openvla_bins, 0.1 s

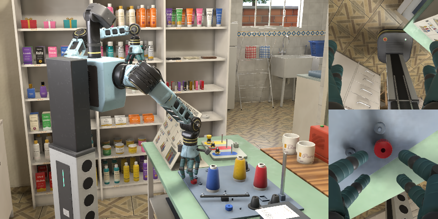R 108 272 1492, 1 97 23, -41 22 -89, 37, tips 18 -26 131, 19 27 131, -19 27 131, -19 -27 131. L -168 -245 2068, 0 97 24, 77 15 -62, 112, tips 19 66 131, 19 -66 131, -19 -66 131, -19 66 131. Base. Camera 672, -1 -97 -24

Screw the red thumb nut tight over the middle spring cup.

128 132 129 128 128 128 84 128 128 128 128 128 128 128 128 128 128 128 128 128 128 128 128 128 128 255 128 128 128 128 128 128 128 128 128 128 128 128 128 128 128
